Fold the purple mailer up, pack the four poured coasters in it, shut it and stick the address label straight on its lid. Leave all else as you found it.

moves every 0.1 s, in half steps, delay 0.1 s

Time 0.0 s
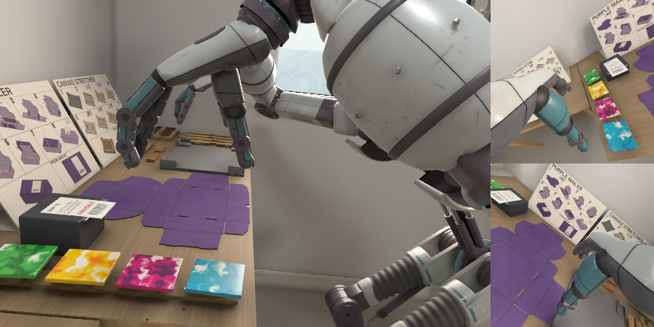C516 R472546523501600500401501487119t521486652i530630654m506630655e532538627 L484529365501600500599499513119t522514652i530370654m506370654e589539317

hold
R500494500 L500494500
R500482500e497498493 L502482501e485504507
R502466501e497490491 L503466499e480500511
R502454501e497476491 L501454498e479488512
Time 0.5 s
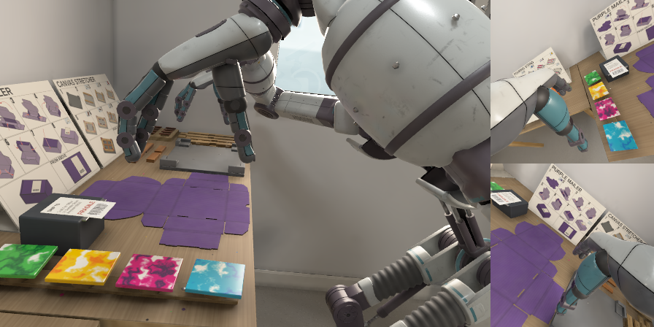C516 R472543523500600500401500487119t521486652i530630654m506630655e531538626 L484526366500600500599500513119t522514652i530370654m506370654e587539317

R503446499e494470488 L502446501e473482515
R501446498e495466489 L499446502e475478515
R498454499e500466493 L500454500e485474511
R498456499e502464497 L500458500e489472509
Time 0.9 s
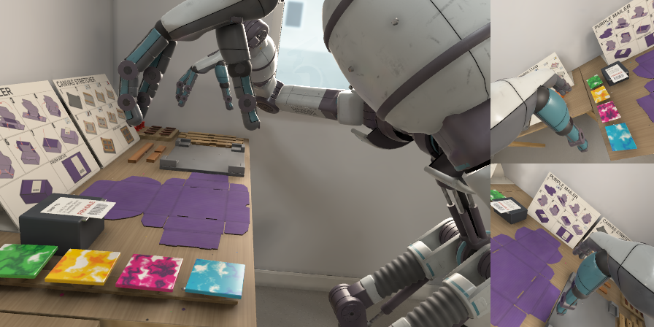C516 R473532523501600500401501487119t521486652i530630654m506630655e530532624 L484515366500600500599500513119t522514652i530370654m506370654e582535320

R500458500e502464497 L500456500499500502500e490472510
R500456500e502464497 L499456502e489472509
R499458502e502464497 L498460499e489472509
R499464502e502468497 L498466499e488476511
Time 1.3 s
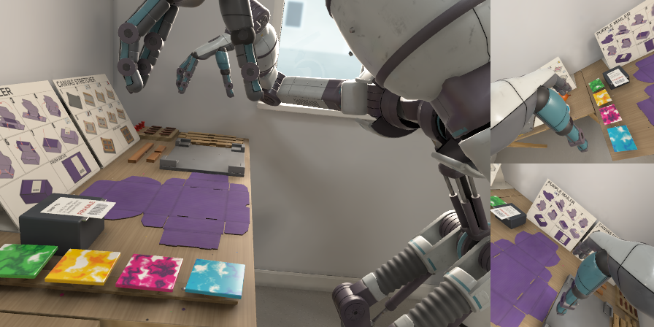C516 R473522523501600500401501487119t521486652i530630654m506630655e531524622 L484505366499600500599501513119t522514652i530370654m506370654e580529322

R498474499e506472499 L497474501499500497500e490480510
R498486499e506482499 L497486501e493490510
R500498500 L500498500e497500505
Le496506502
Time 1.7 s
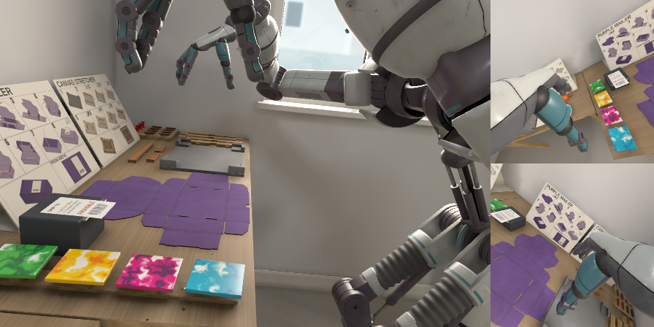C516 R472518523501600500401501487119t521486652i530630654m506630655e531518622 L484500365500600500599500513119t522514652i530370654m506370654e578525324

hold
hold
L500498500
B497501499
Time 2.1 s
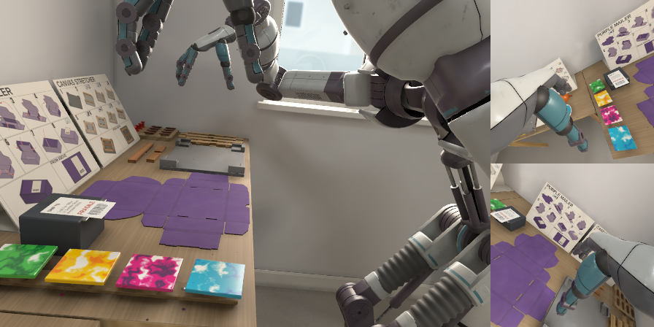C516 R472518523501600500401501487119t521486652i530630654m506630655e531519622 L484501365501600500599499513119t522514652i530370654m506370654e578526325

B489505496
B477510491
B465516486
B455520482
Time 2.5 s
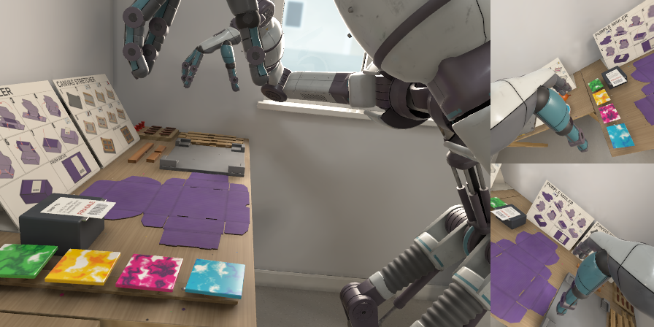C516 R478519524501600500401501488119t521486652i530630654m506630655e538519622 L487502367501600499599499511119t522514652i530370654m506370654e580526324

B447524480
B443526478
B443526478
B444525478
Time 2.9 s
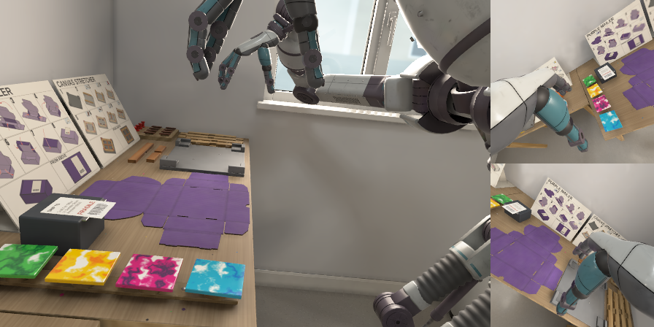C516 R510518527501600500400501495119t521486652i530630654m506630655e577519620 L508501369501600499600499504119t522514652i530370654m506370654e597526320

B448524480
B455521482
B465516486
B475511490
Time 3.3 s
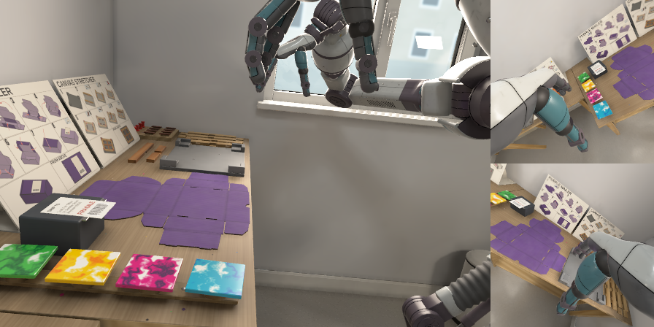C516 R534517527500600500400500501119t521486652i530630654m506630655e606519617 L523500369500600500600500499119t522514652i530370654m506370654e609526316

B487505495
hold
hold
hold
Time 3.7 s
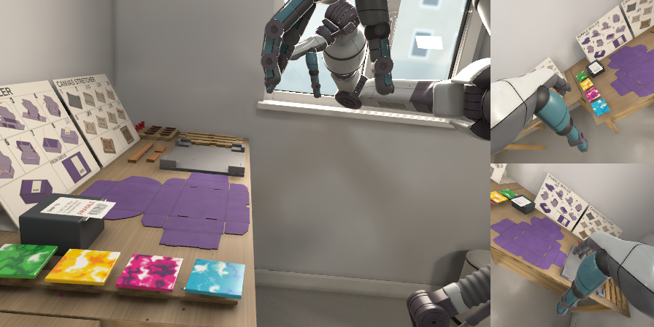C516 R537518527500600500400500502119t521486652i530630654m506630655e610519617 L525500370500600499600500498119t522514652i530370654m506370654e612526316

hold
hold
hold
hold
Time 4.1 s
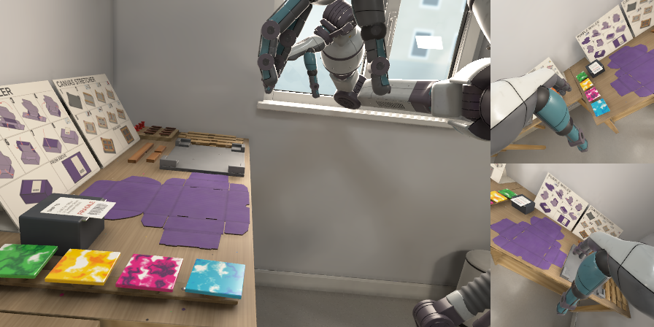C516 R537518527501600500400501502119t521486652i530630654m506630655e610519617 L525500370500600499600500498119t522514652i530370654m506370654e611526316

hold
Lt501500500i500499500
Lt525485503i501492497m500495500
Lt561449494i504473486m500483497
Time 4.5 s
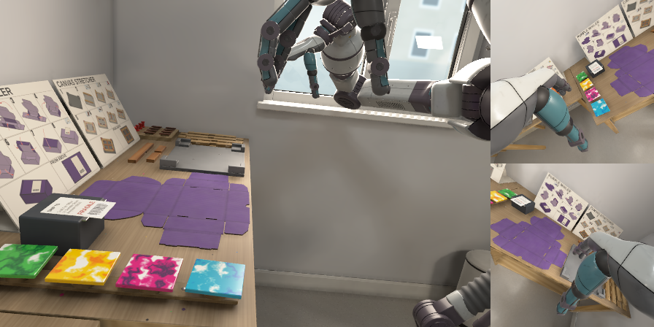C516 R537518527501600500400501502119t521486652i530630654m506630655e610519617 L524501370501600499600499498119t523513652i530370654m506370655e611526316

Lt571414472i506462476m500458485
Lt540395448i506466473m500458481
Lt494410447i504481483m501466479
Lt474446468m501482485
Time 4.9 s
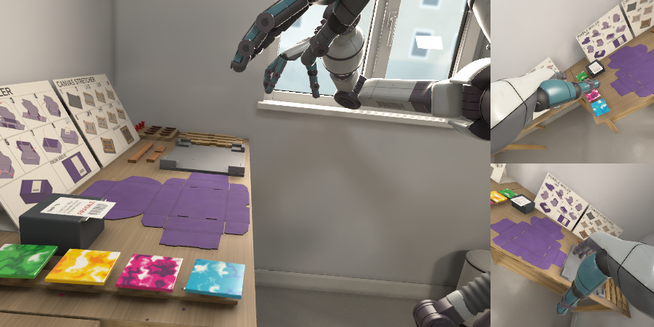C516 R537518527501600500400501502119t521486652i530630654m506630655e610519617 L525501370501600499600499498051t598396605i537329628m506320635e611526316

Lt478478488i501495494m500490491
Lt487492497i500499499
Rt501500500i500501500
Rt525515503i501509497m500505500 Lt497498499i500495494m500499498
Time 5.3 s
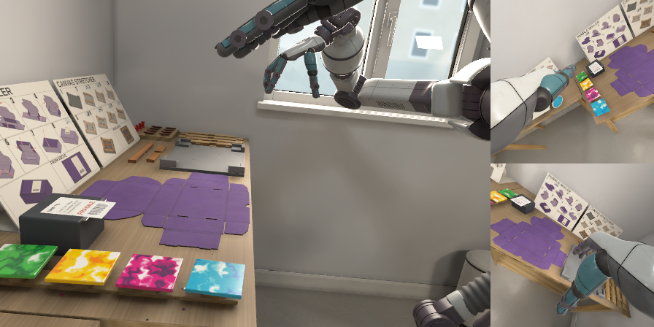C516 R537518527501600500400501502119t521486652i530630654m506630655e610519617 L525501370501600499600499498034t574373592i537327625m506310626e611526316

Rt562551494i503527486m500517496 Lm500498497
Rt571586472i506537476m500535490 Lm500500499
Rt540605448i506532475m501544480 Li500500499m500501501
Rt493590447m501532482
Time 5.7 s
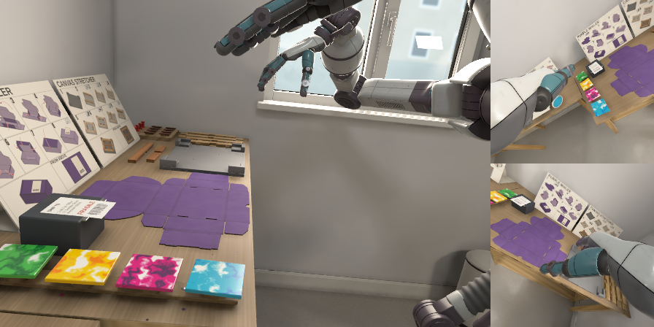C516 R537518527501600500400501502074t602572625i536666631m506668644e610519617 L525501370501600499600499498034t573372592i537326624m506310625e611526316

Rt474553468m500517486 Li500500499
Rt478522488i501506494m500510490 Li501495494
Rt489508496m500507493
Rt494504498
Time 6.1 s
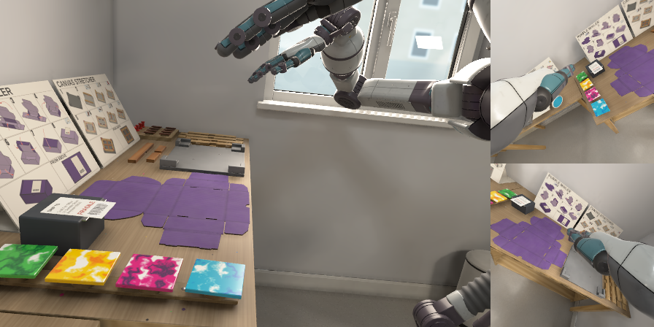C516 R537518527501600500400501502036t577625593i537676621m506687628e610519617 L525501370501600499600499498033t573372592i537327625m506310625e611526316

Ri500500499 L497502501500502500500
Ri500501499 L492506502499506497500i500501500
Ri500500499 L483514503499510494500
L473522503500516493500
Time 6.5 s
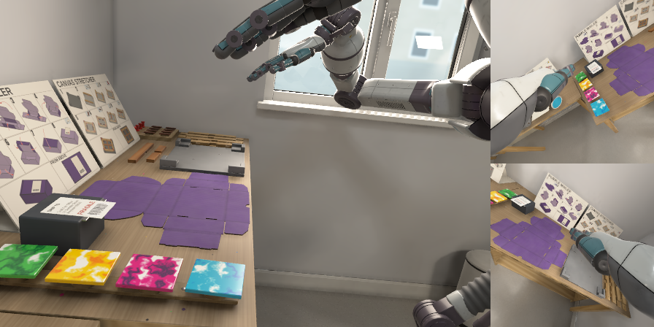C516 R537518527501600500400501502035t572628592i538678619m506689626e610519617 L524501370502600499600498495033t573372592i537328626m506310625e611526316

L465528505500522490500i501494493
L458536505501526488500
L453542509501532488500e478506519
L446550511502536489500e476506520
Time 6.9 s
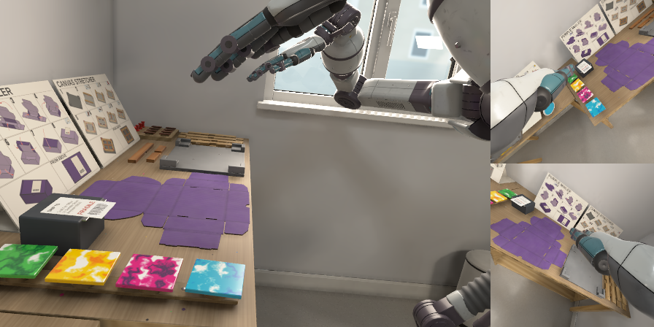C516 R537518527501600500400501502035t572628592i538677619m506689626e610519617 L516508371510600498597490478034t573372592i538326623m506310625e606528320

L442554514504540491500i500500499e469508527
L437562515504542491500e466510532
L435568516506544492500i499500500e463510536
L433574520508544496500i500495494e464512538
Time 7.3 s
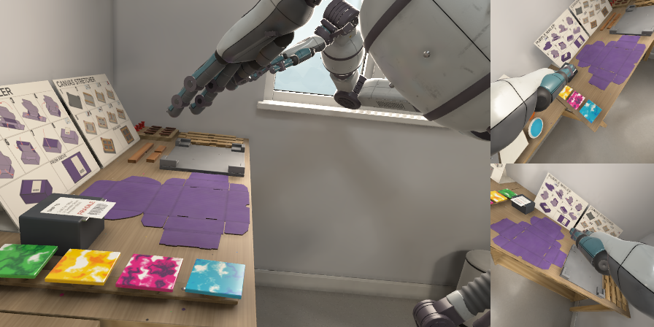C516 R537518527501600500400501502035t572628592i538677619m506689626e610519617 L503521374517598497584484449032t573372592i537328626m506310625e599529326

L435580521511544498500e464510538
L435582523512544501500e464512541
L435584523512542504500i500500499e465512544
L438584523513538506500e465510544
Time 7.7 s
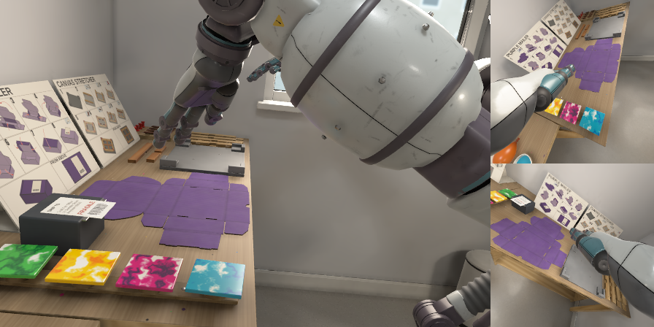C516 R537518527501600500400501502035t572628592i538677619m506689626e610519617 L489538379518598499562488423034t573372592i537326624m506310625e591531335

L443584524513536509500i500501500e469508542
L448584523512534511500i501494493e472508541
L452578520511530512500e472504541
L455576520510524514500e476508539
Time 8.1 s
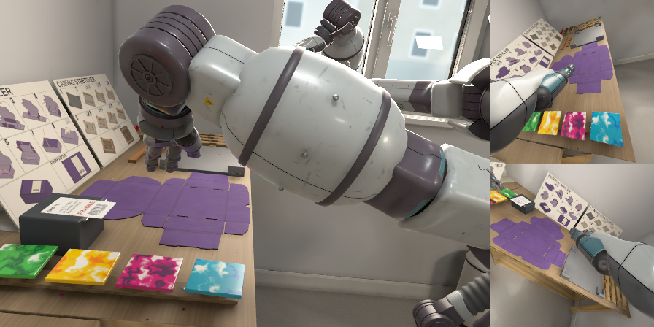C516 R537518527501600500400501502035t572628592i538677619m506689626e610519617 L477556384513599504540499408033t573372592i537327625m506310626e583533345

L461570517510522514500e479508537
L467564513510520514500i500500499e482506534
L470554511508516513500e483504532
L474546509504512512500i500500499e487504525
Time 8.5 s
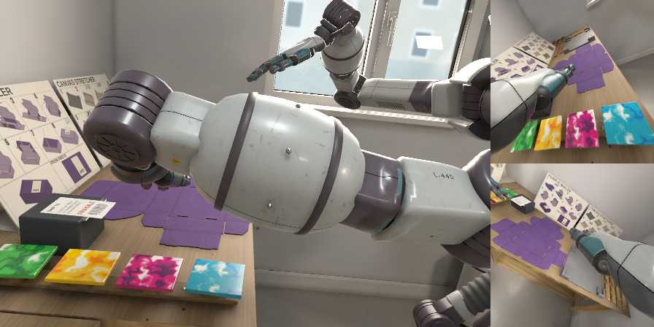C516 R537518527501600500400501502035t572628592i538677619m506689626e610519617 L468572388504599512523510403033t573372592i537327625m506310626e577534355

L480538508502510511500i501495494e489502519
L487528505503506509500e491504513
L491520503503504507500e496504509
L494512501i500501500e497500505
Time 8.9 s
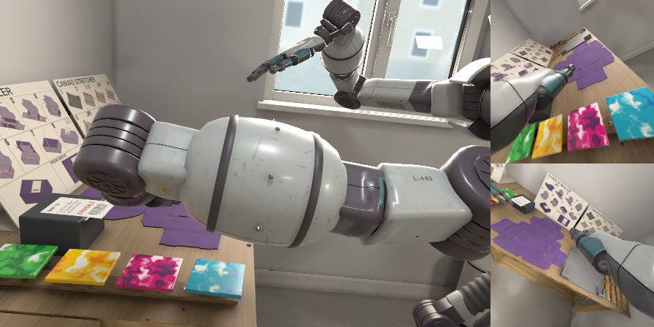C516 R537518527501600500400501502035t572628592i538677619m506689626e610518617 L464578389498599514516514402034t573372592i537325623m506310626e575534359

Li500501500
hold
Li501494493
hold
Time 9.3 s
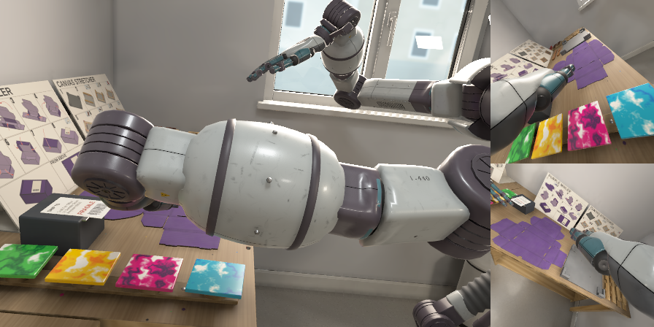C516 R537518527501600500400501502035t572628592i538677619m506689626e610519617 L464579390498599514516514402032t573372592i537328626m506310626e575534359

hold
R499502497
R498506492497498498500 Li499500500
R499512484492498497500
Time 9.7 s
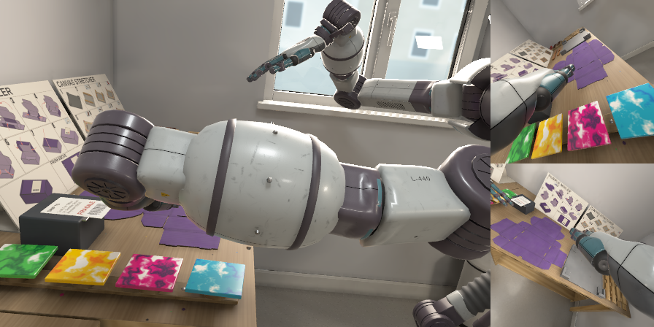C516 R537518527501600500400501502035t572628592i538677619m506689626e610519616 L464579390498599514516514402034t573372592i538325623m506310626e575534359

R498520474487496494500e502510501 Li500500499
R499526466484496491500e498508496 Li500500499
R500530458481496489500e496512495 Li500500499
R501534450475494487500e499520497 Li501494493
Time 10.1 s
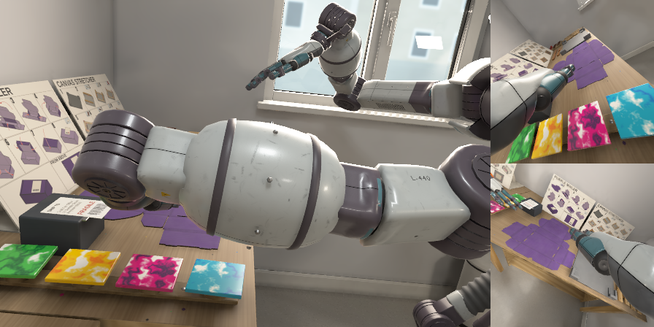C516 R537523520506599490400506499035t572628592i538677619m506689626e609521616 L464579390498599514516514402032t573372592i537329627m506310626e575534359

R502538441470494484500e499526497
R504540435465496481500e499528494
R507540427460498477500e499532494
R510538422457500475500e502534497 Li500501500
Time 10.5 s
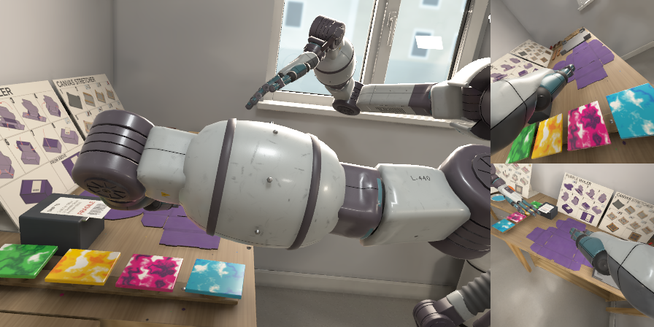C516 R538531506520593469402518492035t572628592i538677619m506689626e608525614 L464579390498599514516514402034t573372592i537325623m506310626e575534359

R511536420452502472500e501538491 Li500501500
R512530419448504466500e505540493
R511526418446508463500e504546491 Li501494493
R507520420443512459500e507546493
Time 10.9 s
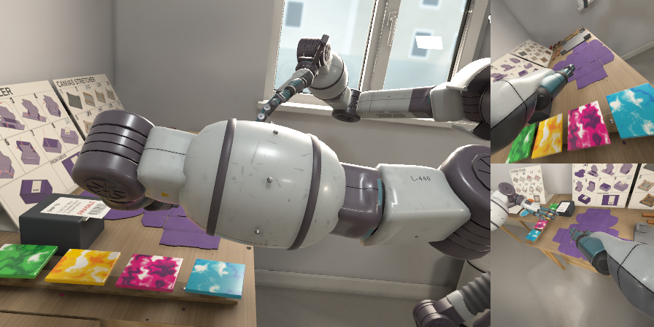C516 R542537487538570439408536484035t573628592i538677619m506689626e608533612 L464579390498599514516514402032t573372592i537329627m506310626e575534359

R501514425440516454500e508548491
R490508433439520448500e510552490 Li500500499
R479506442438524442500e512556486
R464508453437530440500e517554490
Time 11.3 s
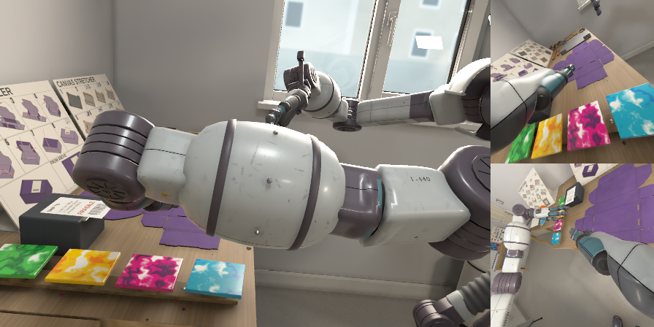C516 R541537471545523414422558474035t573628592i538677619m506689626e609543610 L464579390498599514516514402033t573372592i537327625m506310626e575534359

R449514468438534435500e518556488 Li500495493
R438514481438536428500e518556488
R430494496438538421500e514540490
R428464509440534415500e506520495
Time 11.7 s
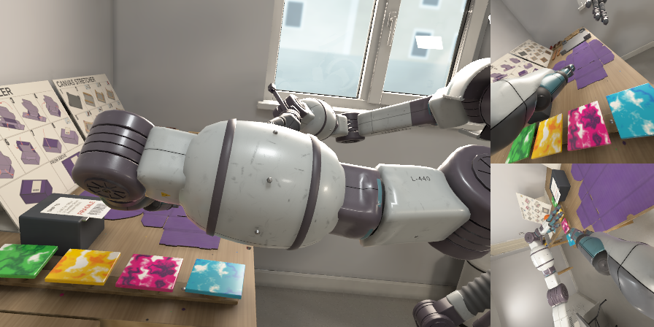C516 R529537464520465409449576460035t573628592i538677619m506689626e611554607 L464579390498599514516514402033t573372592i537327625m506310626e575534359

R427444518439530412500e498504496 Li501496495
R428450523440526410500e493496495
R426466529440522410500e492494497 Li500501500
R426484534440520410500 Li500501500
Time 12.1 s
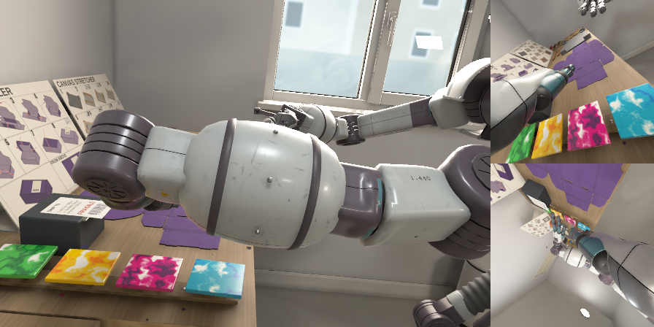C516 R511525469467433434488573432035t573628592i538677619m506689626e611556605 L464579390498599514516514402034t573372592i537326624m506310626e575534359

R427504535441520409500 Li500496495
R434520532443518410500
R444536532445516411500
R454548529446516412500 Li501496495
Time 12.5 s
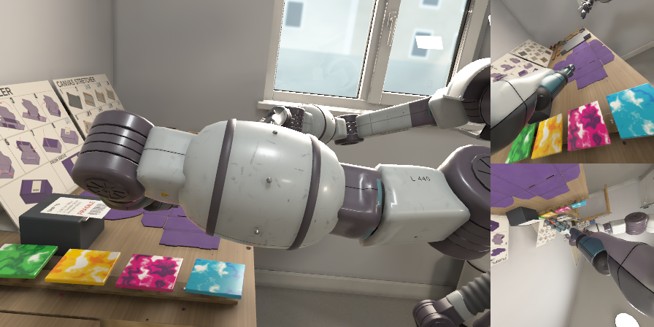C516 R494528478418452469515535407035t573628592i538677619m506689626e609556604 L464579390498599514516514402033t573372592i537326624m506310626e575534359

R463558526448518413500 Li500501500
R473568518450518414500
R485572514452518418500 Li501496495
R494574513454518422500
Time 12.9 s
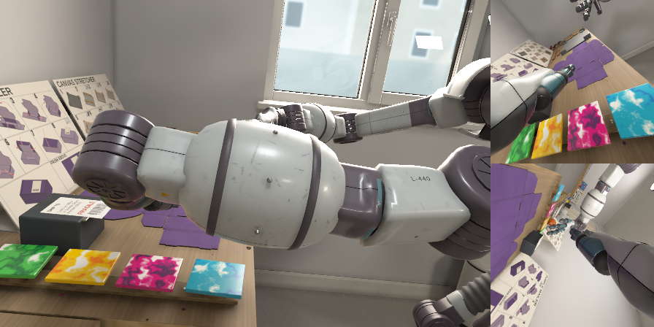C516 R486544484401504490509487401035t573628592i538677619m506689626e607554603 L464579390498599514516514402032t573372592i537330628m506310626e575534359

R498574513457522424500e490494493
R500572514462526425500e487488494
R504568515464526429500e486490493
R511566512468526434500e487492494 Li500501500
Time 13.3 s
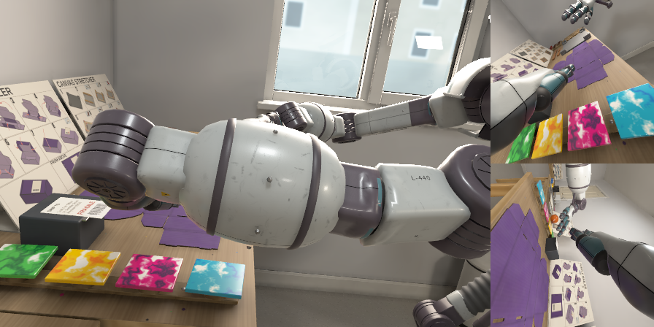C516 R486562487417555497477461411035t573628592i538677619m506689626e606554602 L464579390498599514516514402034t573372592i537326624m506310626e575534359

R518560510473526437500e488494492
R523550506475526441500e488496492 Li500496494
R527546504479524446500e490496493
R528540502481520453500e492496494
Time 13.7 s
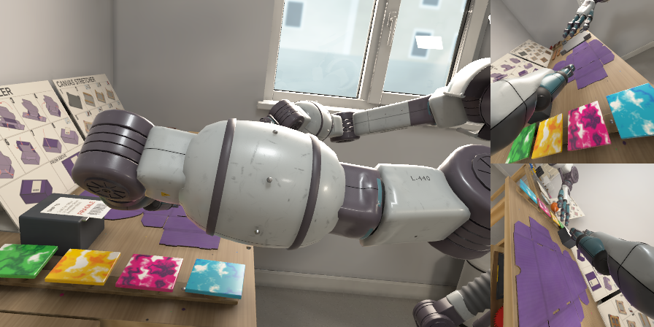C516 R493577489453588495439463430035t573628592i538677619m506689626e603553600 L464579390498599514516514402033t573372592i537327625m506310626e575534359

R526530501484518460500e493496495
R526526501488516465500e493498495 Li500501500
R522520500490514469500e493496495 Li501497495
R518516498493512475500e493496495
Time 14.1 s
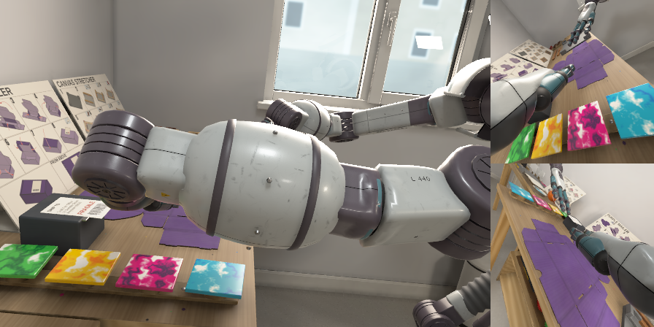C516 R499583489474596491424474440035t573628592i538677619m506689626e602553600 L464579390498599514516514402032t573372592i537328626m506310626e575534359

R516510499494510481500
R510508500497506486500
R504502501498504492500
hold
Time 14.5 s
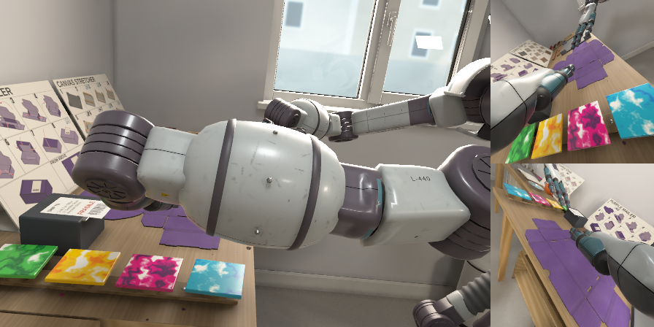C516 R502585489487598488418482446035t573628592i538677619m506689626e601552599 L464579390498599514516514402033t573372592i538326624m506310626e575534359

Li500501500
Li500497495
hold
R502506501
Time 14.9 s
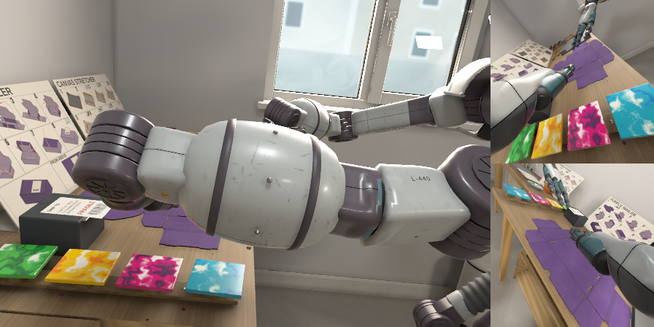C516 R502585489487598488417483447035t573628592i538677619m506689626e601552599 L464579390498599514516514402033t573372592i537328626m506310626e575534359

R504536505
R506568509500498500500
R504578508
R501570506
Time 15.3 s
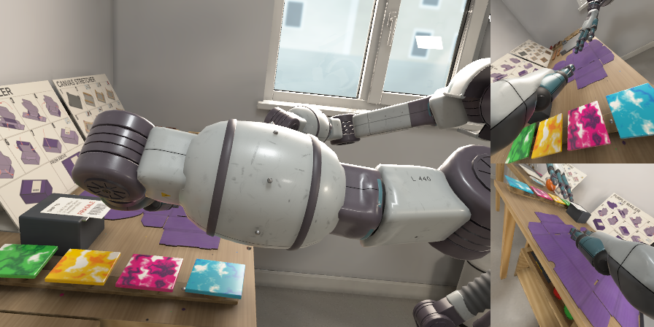C516 R503595490487599488418483446035t573628592i538677619m506689626e603555599 L464579390498599514516514402033t573372592i537326624m506310626e575534359

R499558502e511520498 Li500501500
R503548499e508514498 Li500496495
R512528496
R523516494i500499501
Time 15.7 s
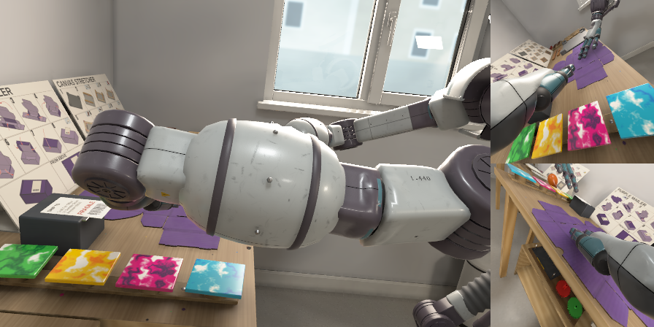C516 R504606490486598487418481446038t573628592i537678618m505693621e607561599 L464579390498599514516514402033t573372592i537326624m506310626e575534359

R540510488i500499502m501497504 Li500501500
R557510484m502496505 L498506499i500501500
R566508482i501498503m502495506 L498530503i500501500
R565508484m502494507 L495558511i501494492
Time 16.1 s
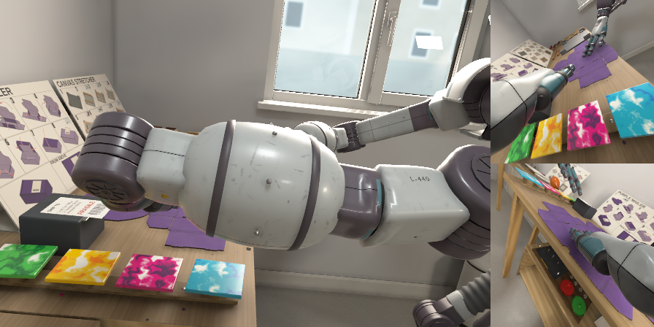C516 R512606488485598487418480447039t573628592i537679617m505694620e610562601 L464580390498599514516514402032t573372592i537329628m506310625e575534359

R563508483m502494508e515502510 L495572518500502500500
R564508481m503494507e513502509 L495568521
R565508484m503493509e514506507 L498556520
R562508484m503491510e513506506 L501542520
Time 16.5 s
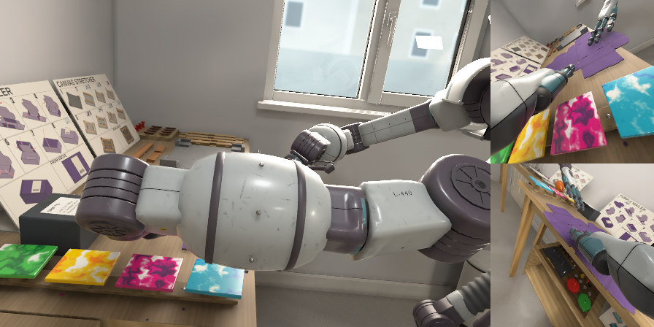C516 R527606484485598487418480447038t573628592i538679618m506693621e616565604 L463595394498599514515514402033t573372592i537326624m506310626e574540365

R538508490i501497503m502491511 L502522511i500501500
R515508496m502490512 L501508503i501496495
R504510498i500497503m502490512 L498502499
Rm502491511
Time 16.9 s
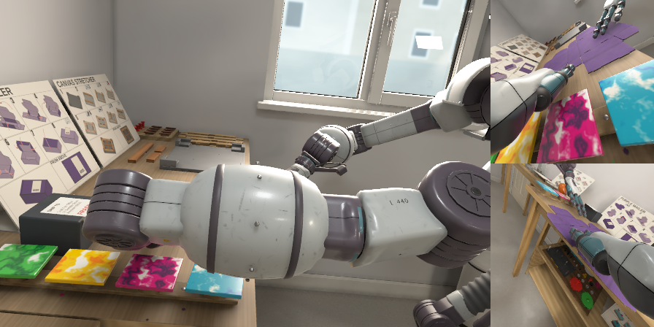C516 R532605483484598487418479447037t573628592i538677619m506692623e618566605 L463598395498599514515514402033t573372592i537327625m506310626e574542365

Rm502492509 Li500501500
Rm502491509 Li500501500
R507512497m503490511 Li500501500
R517512492m503490511 Li500494492
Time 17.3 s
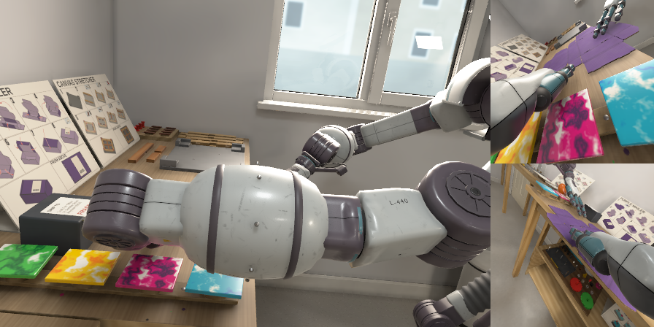C516 R532605482484598486418479447036t573628592i538677620m506692623e618566605 L463598395498599514515514402032t573372592i537330628m506310626e574542365

R532512486m503488512
R548512477i500499502m503489512
R545512477m503488512
R526512487m503488513
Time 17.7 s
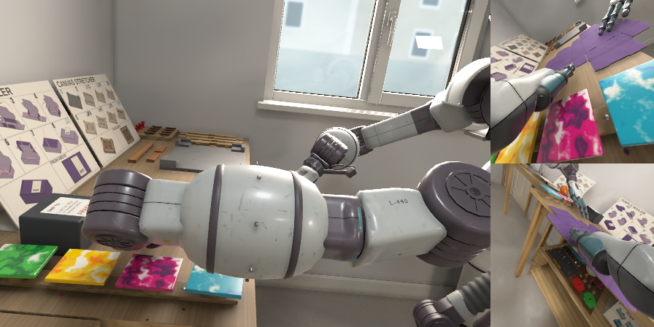C516 R539605479484598486418479447036t573628592i538677620m506691624e619568604 L463598396498599514515514402033t573372592i537326624m506310626e574542365

Ri501500500m504487513
Li500501500
Rm504487513 Li501497495
Rm504487513
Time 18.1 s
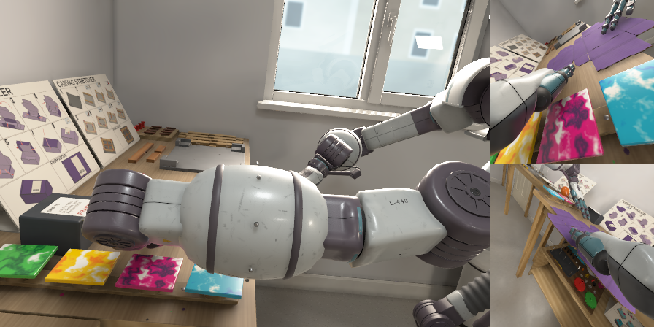C516 R540605478483598486418478447036t573628592i538677620m505691624e620569604 L463598396498599514515514402032t573372592i537328626m506310626e574542365

R503508499i500500499
R495488504506500492500m505486514
R484468509i499500500
R462476513505504493500i499500500e469474496
